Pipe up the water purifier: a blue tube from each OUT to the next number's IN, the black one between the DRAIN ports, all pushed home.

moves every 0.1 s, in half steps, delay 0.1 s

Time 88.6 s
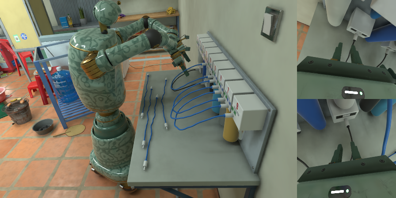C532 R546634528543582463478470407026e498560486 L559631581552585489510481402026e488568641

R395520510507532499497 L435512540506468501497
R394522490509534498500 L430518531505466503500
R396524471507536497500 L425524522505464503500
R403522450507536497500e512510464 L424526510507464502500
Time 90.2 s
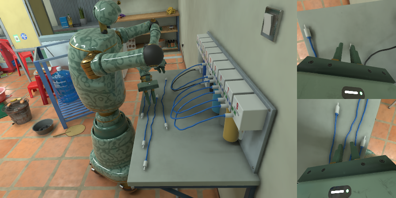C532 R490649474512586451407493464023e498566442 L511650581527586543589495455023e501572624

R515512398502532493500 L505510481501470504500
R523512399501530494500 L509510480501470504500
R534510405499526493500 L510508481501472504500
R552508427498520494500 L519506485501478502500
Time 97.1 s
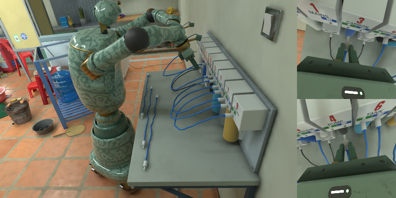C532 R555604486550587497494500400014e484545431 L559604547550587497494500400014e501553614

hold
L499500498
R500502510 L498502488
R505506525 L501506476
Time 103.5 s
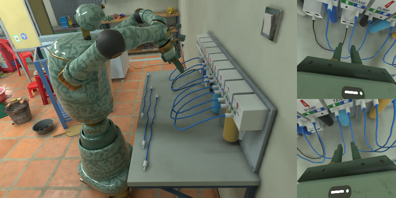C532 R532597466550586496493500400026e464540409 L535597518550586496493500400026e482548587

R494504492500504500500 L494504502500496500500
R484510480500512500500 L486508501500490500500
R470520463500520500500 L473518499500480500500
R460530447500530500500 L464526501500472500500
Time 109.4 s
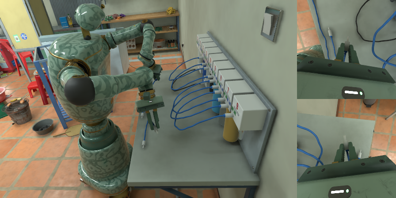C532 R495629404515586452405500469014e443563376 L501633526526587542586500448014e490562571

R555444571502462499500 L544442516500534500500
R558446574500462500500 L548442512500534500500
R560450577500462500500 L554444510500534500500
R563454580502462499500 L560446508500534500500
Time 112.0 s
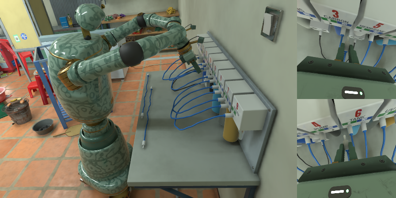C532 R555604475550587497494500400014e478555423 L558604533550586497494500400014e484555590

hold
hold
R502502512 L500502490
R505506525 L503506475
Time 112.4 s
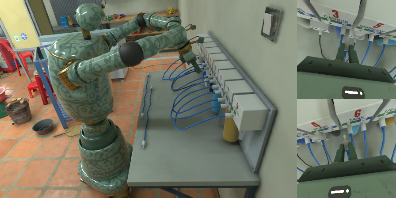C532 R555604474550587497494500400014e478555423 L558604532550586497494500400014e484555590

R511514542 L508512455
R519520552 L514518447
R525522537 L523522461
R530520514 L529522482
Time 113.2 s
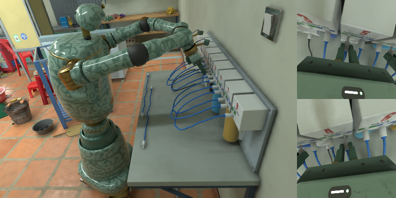C532 R564610484549587497494500400014e483562437 L566610522550587497494500400014e489560576

R530500499 L529502497
R537500498499498493500 L536504497499500493500
R540502498 L539504497
R544502498500498490500 L544504498498502491500
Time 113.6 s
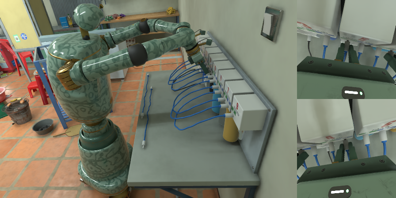C532 R567610484550587496493500400014e483564442 L569610522550586498495500400014e490562572

R543504499 L543504499
L534504498
hold
R530504499 L530504499499502493500
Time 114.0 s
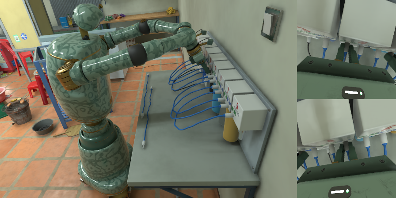C532 R568610484550586496493499400014e483565444 L571610522551586497495500400014e491563570

R523502500501498494500 L522502498501502494500
R511500501502498496500 L510500500500502497500
R500498500502498499500 L500500500499502498500
R491498502501498502500 L490498500498500501500
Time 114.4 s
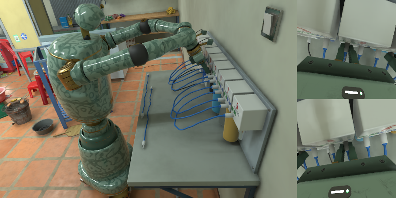C532 R568610484550586496493499400014e483564443 L571610522550586497494500400014e491562571

R490498500 L488498502
hold
L490498500
hold
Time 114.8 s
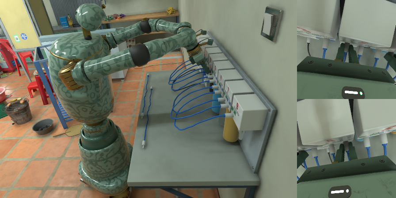C532 R568610484551586497494500400014e483563440 L571610522551586497494500400014e490561573

R491498502500500503512 L490498500501500502512
hold
hold
L496496501
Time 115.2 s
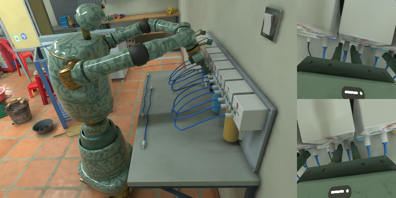C532 R567610484550587497494500400026e483563441 L570610522550586497494500400026e490561573

R499500498
hold
R497496500
R493486501 L493488501
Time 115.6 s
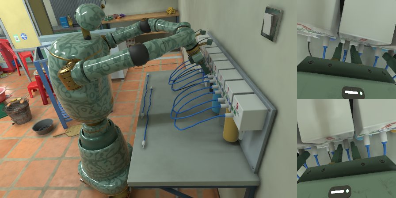C532 R567610484549587497494500400026e483563440 L570610522550587497494500400026e490561573

R484474500500502500500 L486474501e496490511
R465458492502508499500 L467458506500494500500
R447452479500514500500 L449452510500486500500
R430460461500524500500 L433460516500476500500
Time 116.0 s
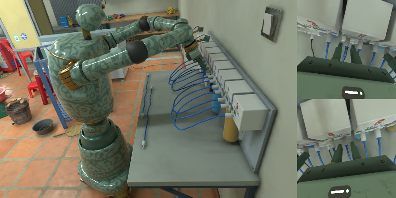C532 R562604483550587495490500400026e482559438 L565604523550586499497500400026e489558575

R422478448500532500500 L425480519500468500500
R421494441500536500500e476470442 L424496523500464500500
R422504439498538501500e476480445 L424506523501464502500
R421512441498540501500 L425514525501462502500
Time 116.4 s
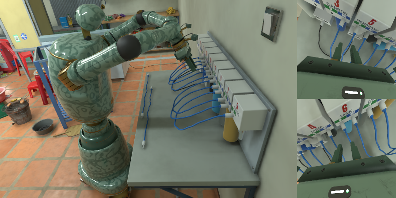C532 R546600472548586484468500405026e476550425 L550600527550586509520499402026e485550582

R420518439500540500497 L425520525501462502497
R417528439501538502500 L423528526501462502500
R421532441501538502500 L425532525501464502500
R421538441498538501500 L425538525500464500500
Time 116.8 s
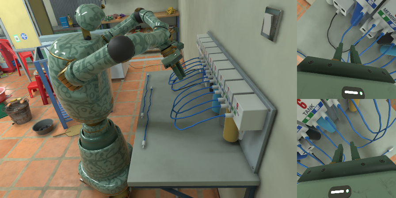C532 R532604461543586473446501416023e471547414 L536604531546586521542500409023e482547585

R419544442498538501500 L425542525500462500500
R421546443498538501500 L428546525501462502500
R424550441500540503500 L431550523500464503500e510522502
R427554441501540502500 L435554522500464503500e513528503
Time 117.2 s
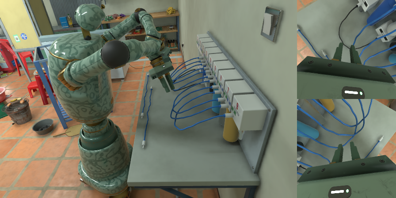C532 R513614447533586461423500436023e467549405 L519614537538586534567500426023e482548586

R431556443500538500500 L438554522501464502500e514530499
R432560442498538501500 L441558519501464502500e518536493
R433562443498538501500 L444560517500464500500e517544499
R439564444500538500500 L447564517500464500500
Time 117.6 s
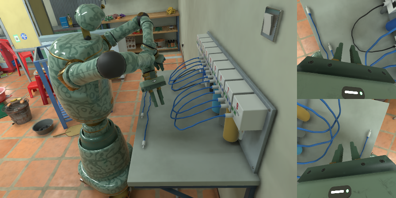C532 R499627435520587454408500460023e464554397 L506627541527587542584500446023e485554586

R442562444500538500500 L451564516500464500500
R443564446500536500500 L453566515501464502500
R444566447498536501500 L454566517500464500500
R447564450498536501500 L457562514500466500500
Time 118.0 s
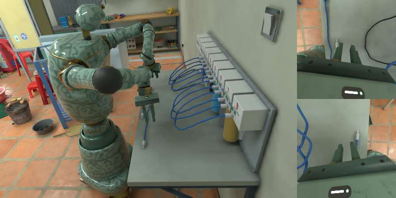C532 R487641423507587450401501487023e460564389 L496641545515587548596500471023e489565585

R452554457500530500500 L462554513500470500500
R462540466500522500500 L472542510500478500500
R477524478500514500500 L482526507500486500500
R491510492500506500500 L493510503
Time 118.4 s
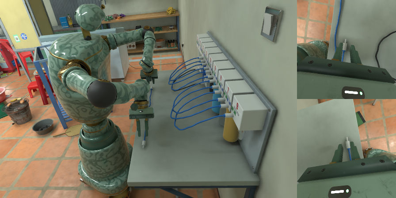C532 R478651415497586450400500506023e455572382 L490651547506587550599500489023e490576586

hold
hold
R500498500
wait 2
L497500500
R501500502
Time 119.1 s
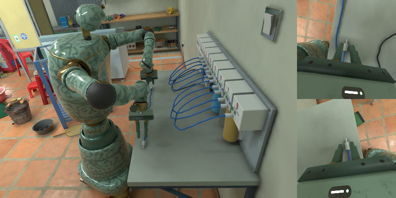C532 R477652414496586450400500508023e454573382 L489652547505587550600500491023e490577586

hold
hold
hold
R498506501 L500506500
R500516503 L502516499500498500500
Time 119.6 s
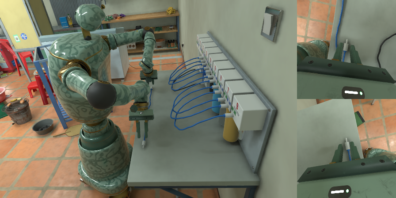C532 R478653414496586450400500508023e454573382 L489653547505587550600500491023e490577586

R501524502 L503526497
R501530502 L503530497
R501530502 L500530497
R498528501 L499528498
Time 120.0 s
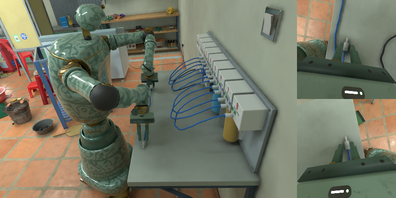C532 R478658414496586450400500508023e456576383 L489658547504587550600500492023e490581585

R497522500 L497524500
R500516500 L498516501
R500510500 L500508500
hold
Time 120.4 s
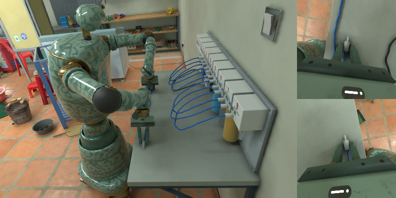C532 R478663414496586450400500508023e457579384 L489663547504587550600500492023e491584584

hold
R498500501501500502477 L500502500500500500477
hold
hold
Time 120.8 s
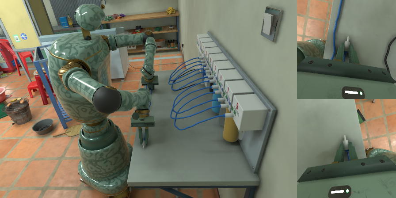C532 R478663414496586450400500508014e457579384 L489663547504586550600500492014e491584584

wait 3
R498488501 L497490500
R500472503 L499474498
R507446512500494500500 L506448501500506500500e497466513
R515426521499486498500 L515428506500514500500
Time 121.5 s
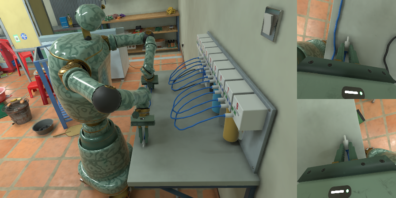C532 R478661414495587450400500508014e457578383 L489662546504586550600500492014e491583584

R526424533499476498500 L525428515500524500500
R537430539500468500500 L536434522500532500500
R541438544501464502500e516464523 L540446527500534500500
R544442544500464500500 L541448526500536500500
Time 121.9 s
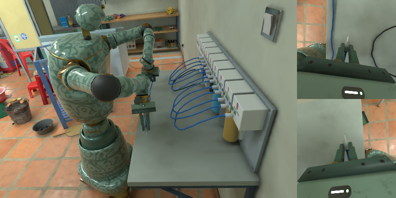C532 R482647420503587450400500495014e459568387 L493648548511587549598500479014e488570589

R542446546500464500500 L540452524500536500500
R545448549500462500500 L543452522500536500500
R547448552500462500500 L544452519500536500500
R550450552500464500500 L545452515500536500500
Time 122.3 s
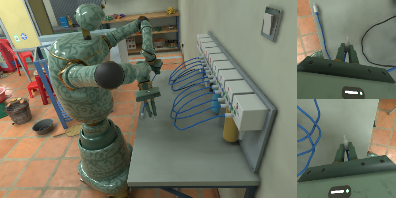C532 R493633431517587453406500465014e462560392 L504636554525587543587500451014e483560597

R551450557500464500500 L547452513500536500500
R553452560502462499500 L549452509500536500500
R557452564502462499500 L549452504500536500500
R559454566500464500500 L551452500499536498500
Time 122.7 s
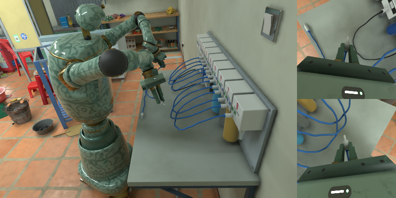C532 R504623443529587459420500441014e466553400 L514625557535587535571500429014e477554603

R560456567500464500500 L553452498499536498500
R560458567502462499500 L552454497500536500500
R560460567502462499500 L553456496500536500500
R560462567502462499500 L552456494499536498500
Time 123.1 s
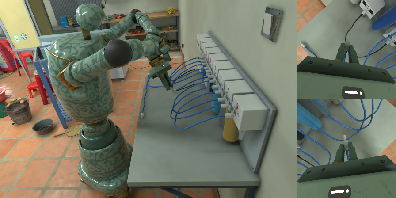C532 R517613457539587469439499421014e469549409 L525615557543587525550500413014e473551607

R561464566502462499500 L552458491499536498500
R561466566502462499500 L552460491500536500500
R563466565502462499500 L552462488502536499500
R562468563499464498500 L552464488499536498500
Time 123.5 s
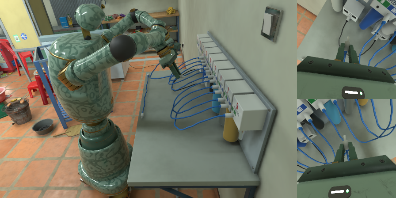C532 R528606470545587480460500409014e473547418 L535608556548587514528500404014e471550609

R556470560500466500500 L548466489499534498500
R551472557502468499500 L542468492499530498500
R537480539502478499500 L531476493500522500500
R523488522502486499500 L519484495500514500500
